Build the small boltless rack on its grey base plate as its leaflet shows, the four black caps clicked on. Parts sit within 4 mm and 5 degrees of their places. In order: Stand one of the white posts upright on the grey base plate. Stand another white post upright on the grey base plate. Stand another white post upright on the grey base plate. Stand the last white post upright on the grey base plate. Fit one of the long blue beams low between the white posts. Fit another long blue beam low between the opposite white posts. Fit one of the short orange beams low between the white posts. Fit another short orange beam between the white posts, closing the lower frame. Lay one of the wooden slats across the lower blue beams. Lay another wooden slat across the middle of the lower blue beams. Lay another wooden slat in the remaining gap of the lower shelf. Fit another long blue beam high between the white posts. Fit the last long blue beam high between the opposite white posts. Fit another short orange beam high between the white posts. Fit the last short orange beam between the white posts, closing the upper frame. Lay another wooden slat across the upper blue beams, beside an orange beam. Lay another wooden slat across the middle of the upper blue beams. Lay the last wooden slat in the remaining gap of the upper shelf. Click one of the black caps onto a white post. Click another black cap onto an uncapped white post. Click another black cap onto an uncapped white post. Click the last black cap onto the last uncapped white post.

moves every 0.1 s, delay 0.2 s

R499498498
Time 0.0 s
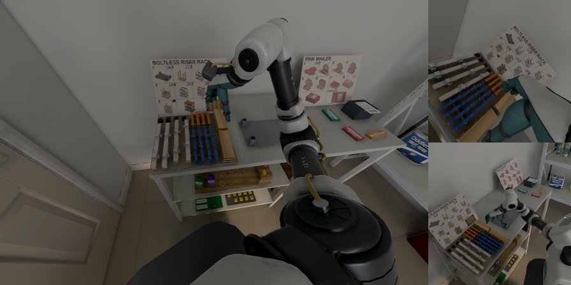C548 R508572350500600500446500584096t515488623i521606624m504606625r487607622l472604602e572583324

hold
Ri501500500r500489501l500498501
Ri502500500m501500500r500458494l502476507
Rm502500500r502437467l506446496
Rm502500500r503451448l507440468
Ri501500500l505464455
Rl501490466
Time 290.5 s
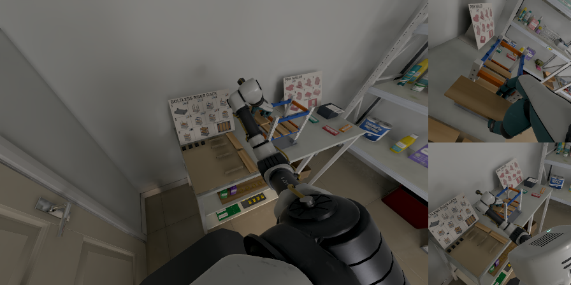C545 R561606406498599516592496539044t515517624i523576625m506577625r490543556l478542551e555601322

R548484516498500502500
R551496515498500502500
R545511512
R534521508500500501500
R518527503
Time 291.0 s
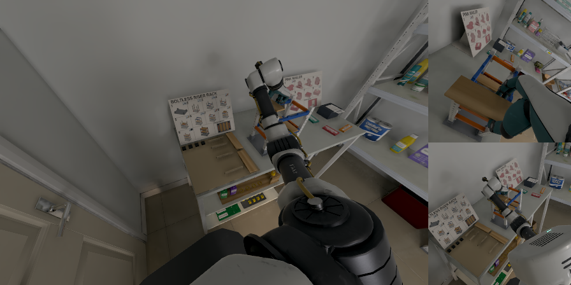C545 R584598415495599513592500539044t515517624i523576625m506577625r490543556l478542551e563589327

R507525500500500500500
R500516498
R499506498
hold
hold
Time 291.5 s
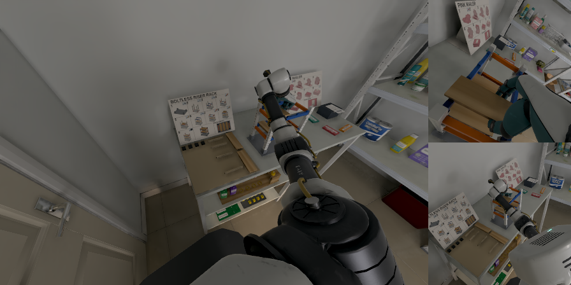C545 R588608416495599513592500539044t515517624i523576625m506577625r490543556l478542551e567591324

hold
hold
hold
R500497497
hold
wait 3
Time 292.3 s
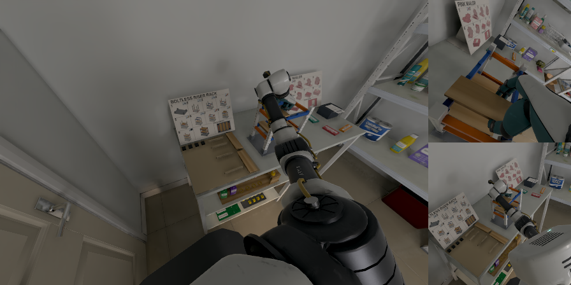C545 R589608416495599513592500539044t515517624i523576625m506577625r490543556l478542551e567591324

R500498498501501501500
R500499498502501502500
R500501498502501502500
R500503498
R499504499
R499504499
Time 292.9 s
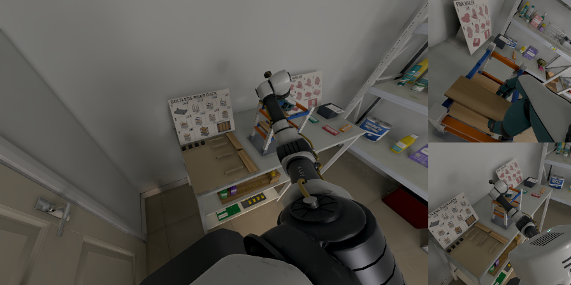C545 R589609416493599514593501538044t515517624i523576625m506577625r490543556l478542551e569592323

R499504499
R499503498
hold
R500500498
R500498498
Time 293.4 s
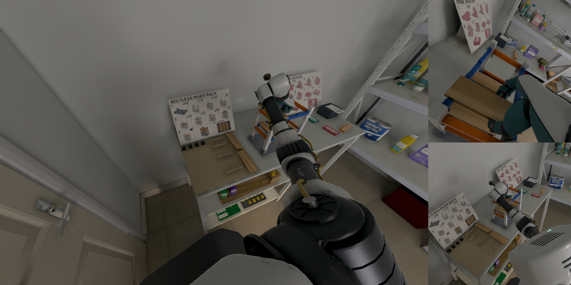C545 R589612416493599514593501538044t515517624i523576625m506577625r490543556l478542551e569593323

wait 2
Rt500512498i500494499m500494499
R500498497t501500500i500499500m500499500
Rt500498500i500502500m500502500
R499496497t500497500i500504500m500504500
R499488498t500497500i500505500m500505500
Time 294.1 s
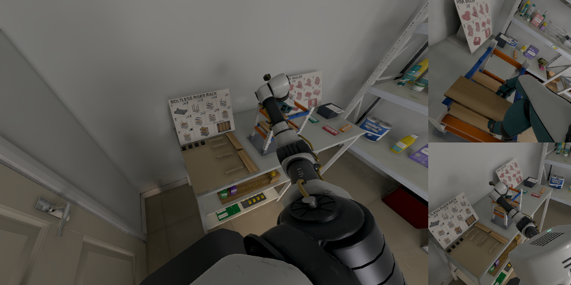C545 R589612416493599515593501538047t515515624i524577626m506577626r490543556l478542551e569593322

R498479498t500499500i500501500m500501500
R493472497t500496500i500504500m500504500r500499504l500498504
R483471494500500499500l500499503
R468479490500499498500r500498506l501498506
R455489487500499497500l501499504
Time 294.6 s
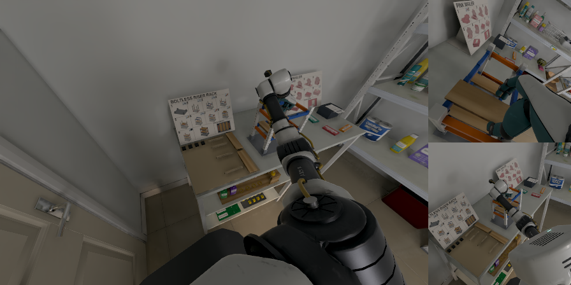C545 R586604415493599515593501538058t515510624i524583626m506584626r490542559l478540554e567590325

R448501484500499497500r500500502l501499504
R447509482r500500502
R452518480499499498500r500500502l500500502
R459526480r500500502
R469535480497500499500r500500502
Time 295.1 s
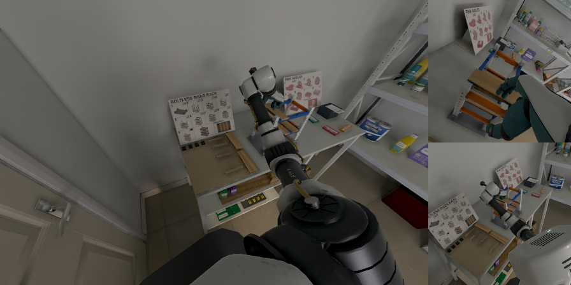C545 R564605408497599515592497539060t515509624i524584626m506584626r490541564l479539559e556600323

R476542480496501499500
R483547479496501499500
R486550478496502499500
R489552477495502499500
R490553476495502500500
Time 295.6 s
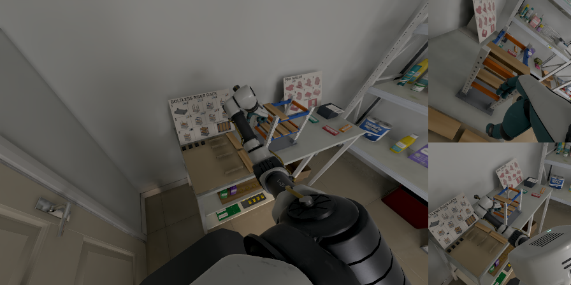C545 R554623400499599510592497538060t515509624i524584626m506584626r490540566l478539560e550612314

R492553476495502500500
R494551477496502500500
R495548480496501500500
R496544484
R497536490498501500500
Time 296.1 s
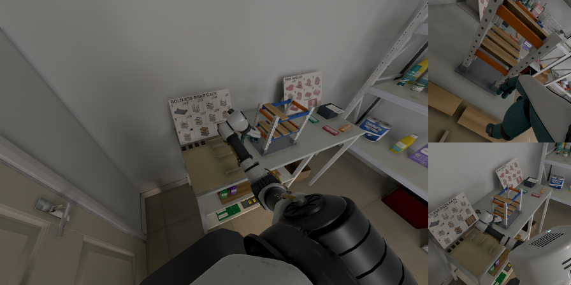C545 R550648389500600502594499535060t515509624i524584626m506584626r490540566l478539560e549622303

R498529495
R499516498
R499507499
hold
hold
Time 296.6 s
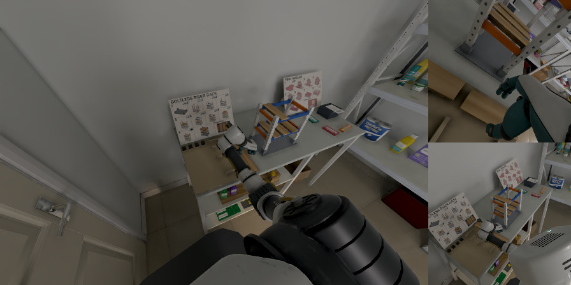C545 R549663386500600500594500534060t515509624i524584626m506584626r490540566l478539560e547624299

R500497499
hold
R500499499
R500504499
R501510500501499500500
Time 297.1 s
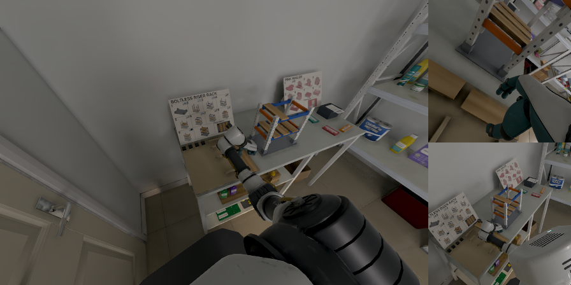C545 R549663386500600500594500534060t515509624i524584626m506584626r490540566l478539560e547624299

R501515500
R500517500
R499516499
R499513499500500500500t500505500i500495500m500495500
R500508499
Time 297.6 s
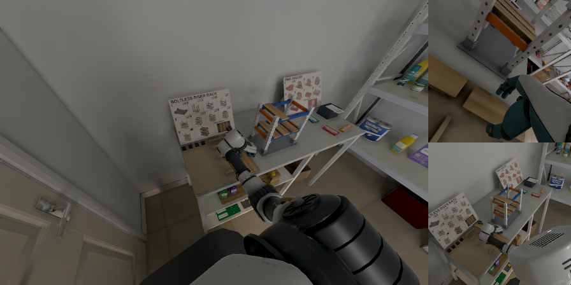C545 R550670386500600501594500535060t515509624i524584626m506584626r490540566l478539560e546625298

R500504499t500505500i500495500m500495500
Rt500504500i500495500m500494500
Rt500504500i500495500
Rt500499500i500499500m500494500
Rt500505499i500498499m500498499
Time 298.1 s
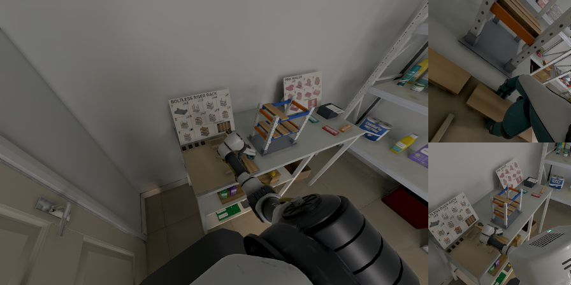C545 R550673386500600500594500535048t515514625i524577626m506577626r490540566l478539560e546625298

Rt501515498i499494499m500495498r500500498l501500498
Rt502524495i499490498m500491497r500500497
Rt502523495i499489498m500490497r500500497l501500497
R500497499t502523495i499487498m499488497r500500497
R499488499r500500497l501500497
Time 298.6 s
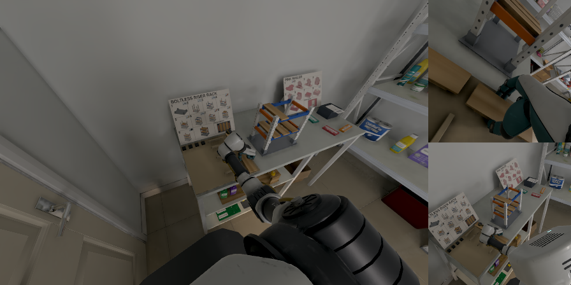C545 R550673386500600500594500535045t515517624i524576625m507576625r490540563l479539557e546625298

R499477500r500500497
R500464503r500500497l500500498
R502457507500500499500t501523495r500501497l500500498
R504449513
R505445518500499498500l500501498
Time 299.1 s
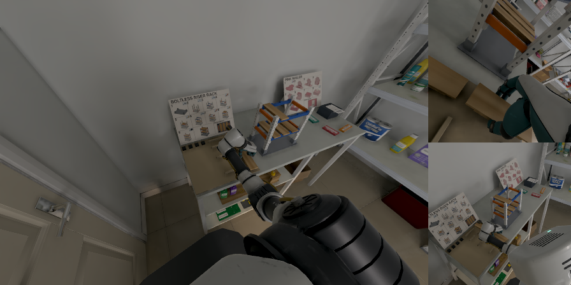C545 R550662387500600501594500535044t515516624i524576625m506576625r490540558l479539554e547624300

R506442521501499498500r499501498
R506442522501499498500
R507442521501499498500
R508442520r500502499l500501499
R510442519501499498500
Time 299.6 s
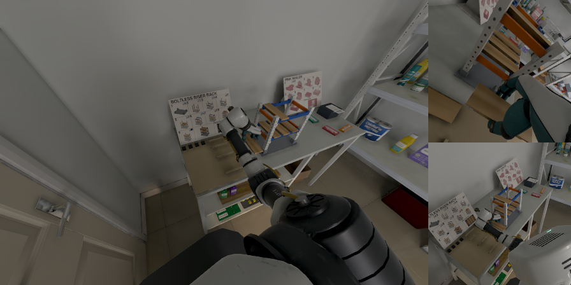C545 R553637397503600502593497536044t515516624i524576625m506576625r490542556l479540552e547614312

R511443517501499499500
R513445515502499499500
R514448513501499500500
R519449512501499500500
R524451510
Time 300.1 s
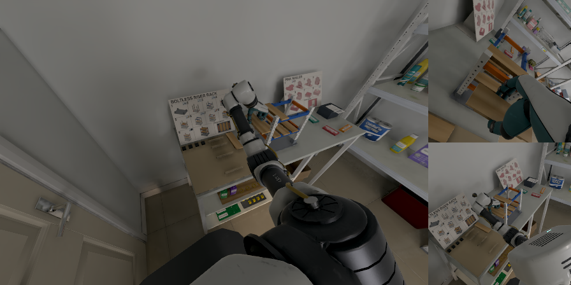C545 R559611406504600503592495538044t515516624i524576625m506576625r490543555l478541551e545601324

R530457507501499500500
R530465504500499501500
R521479501
R509489499
hold
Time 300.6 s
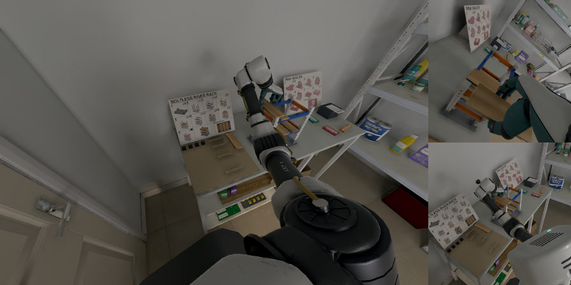C545 R571594410503600503592496539044t515516624i524576625m506576625r490543555l478541551e550589330

hold
hold
hold
B500499500
B504491500
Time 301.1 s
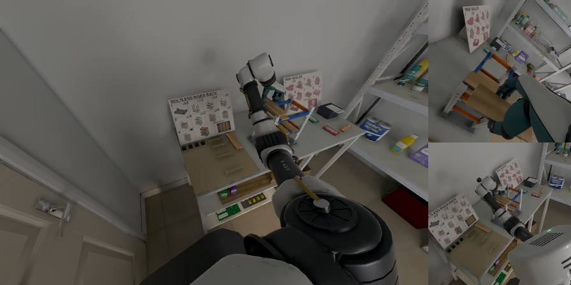C545 R571593410503600503592496539044t515516624i524576625m506576625r490543555l478541551e550589330

B511478501
B517464501
B521455501
B520455501
R501501503 B517464501
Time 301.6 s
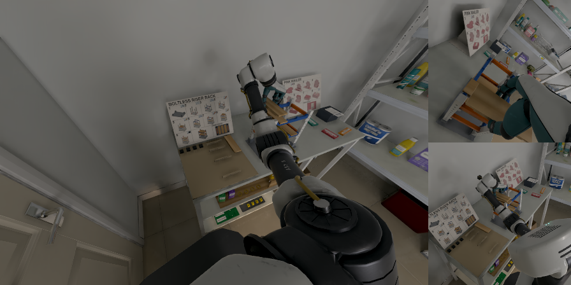C545 R572593411503600504592496539044t515516624i524576625m506576625r490543555l478541551e550589329

B509480501
hold
hold
hold
hold
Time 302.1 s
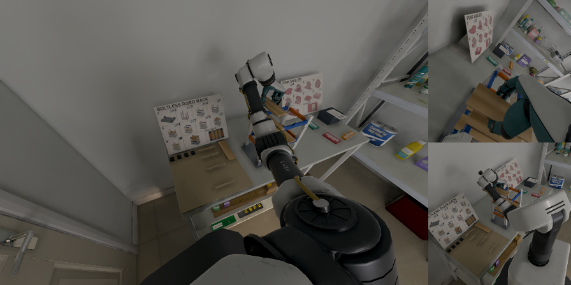C546 R569593408503600504592496539044t515516624i524576625m506576625r490543555l478541551e549590328

hold
hold
hold
hold
hold
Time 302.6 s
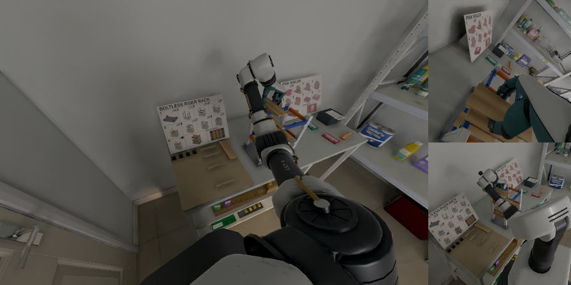C545 R571594410503600503592496539044t515516624i524576625m506576625r490543555l478541551e550589330

hold
hold
R512501500499500501500
R524505501
R536509501498501502500
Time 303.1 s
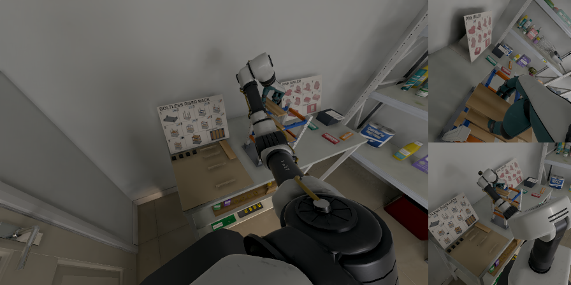C545 R572594410503600503592496539044t515516624i524576625m506576625r490543555l478541551e551589331

R537513500498501502500
R532517499
R522522498499501501500
R512524498
R504522499500500500500
